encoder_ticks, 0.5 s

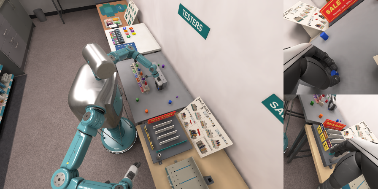R joints 123 116 -113 108 114 -80 -67, 280 -484 188, 0 0 -100, 51 86 0, 96, tips 15 -12 123, 24 105 124, 4 106 125. L joints 54 63 -75 92 94 -31 -35, 479 293 16, 4 -5 -100, -65 76 -6, 12, tips 16 -34 124, 24 -60 125, 6 -61 125. Torso joints 340. Base. Camera 355 -535 1114, -4 56 -83, 100 4 -2
3450,3363,766,3273,3339,1133,1286,96,15,-12,123,24,105,124,4,106,125,2659,2766,1196,3097,3118,1693,1647,12,16,-34,124,24,-60,125,6,-61,125,340,0,0,2048

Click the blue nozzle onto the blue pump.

3450,3363,766,3273,3339,1133,1286,96,15,-12,123,23,106,124,4,106,125,2657,2766,1196,3095,3119,1694,1644,0,17,-47,119,22,-53,123,6,-56,123,340,0,0,2048
